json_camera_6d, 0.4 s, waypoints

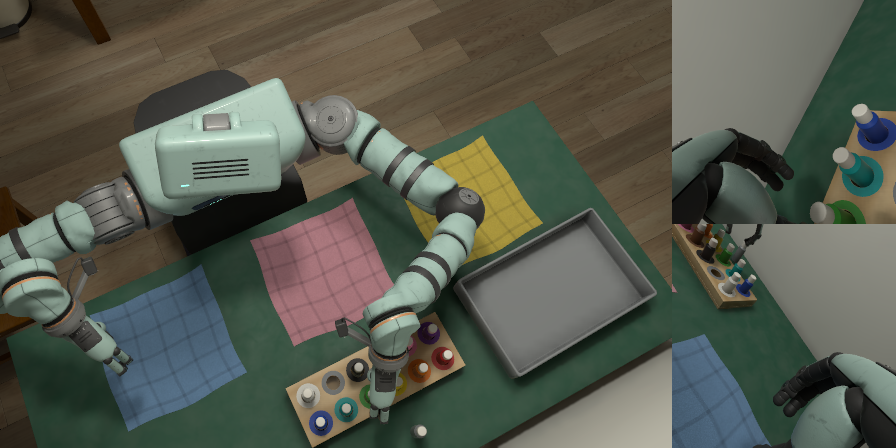R -381 218 962, -2 36 93, 66 70 -26, 36, tips 13 15 104, 18 64 105, 3 64 105. L 71 306 997, -3 38 93, -3 -93 38, 41, tips 12 -13 105, 18 -66 105, 3 -66 105. Base. Camera 1152, 1 -36 -93
{"right": {"position": [-0.381, 0.218, 0.962], "rotation": [0.747, -0.615, 0.254, 0.665, 0.700, -0.261], "gripper": 0.036, "thumb": [0.013, 0.015, 0.104], "index": [0.018, 0.064, 0.105], "middle": [0.003, 0.064, 0.105]}, "left": {"position": [0.071, 0.306, 0.997], "rotation": [-0.999, 0.012, -0.041, -0.027, -0.926, 0.377], "gripper": 0.041, "thumb": [0.012, -0.013, 0.105], "index": [0.018, -0.066, 0.105], "middle": [0.003, -0.066, 0.105]}, "base": [0.000, 0.000, 0.000]}

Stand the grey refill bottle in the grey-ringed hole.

{"right": {"position": [-0.381, 0.218, 0.962], "rotation": [0.747, -0.615, 0.254, 0.665, 0.700, -0.261], "gripper": 0.037, "thumb": [0.013, 0.014, 0.105], "index": [0.018, 0.064, 0.105], "middle": [0.003, 0.064, 0.105]}, "left": {"position": [0.130, 0.342, 0.968], "rotation": [-0.995, 0.081, -0.053, -0.095, -0.924, 0.370], "gripper": 0.043, "thumb": [0.013, -0.012, 0.105], "index": [0.018, -0.066, 0.105], "middle": [0.003, -0.067, 0.105]}, "base": [0.000, 0.000, 0.000]}
